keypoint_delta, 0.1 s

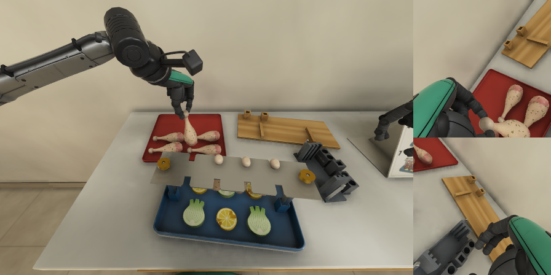R 417 232 225, 0 100 -1, -33 1 94, 35, tips 15 22 124, 23 72 125, 6 71 125, -10 40 66, -21 39 60. L -62 241 356, 0 100 1, -42 1 -91, 8, tips 15 -30 124, 15 -62 125, 7 -45 63, -10 -42 56, -22 -42 51. Base. Head 0 34. Camera 442, 0 69 72, 100 0 0

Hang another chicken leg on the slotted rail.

R500500500502500496499500504t500499500m500500500r500500499l500500500 L519506449501500507500501489t501490497i502511497m500500500r500500501l501501500 B500500500 E499500
